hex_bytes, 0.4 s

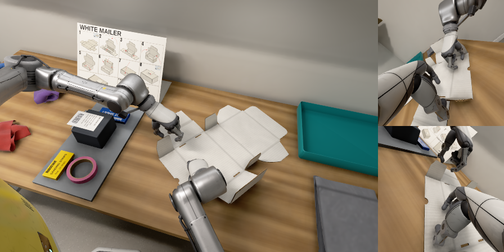R 38 747 382, 0 100 1, -14 -1 99, 26, tips 15 21 122, 17 80 123, 7 47 80, -11 43 71. L -53 682 526, 15 99 -7, -92 16 36, 28, tips 15 -20 120, 16 -81 124, 7 -47 80, -11 -44 72. Base. Camera 754, 2 76 65, 100 -3 0

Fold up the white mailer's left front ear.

7F57FF805800800800B6E80080080080080080080080080080080080086E6D386B8C3979577D117F9809821800800800800800800800800800800800800
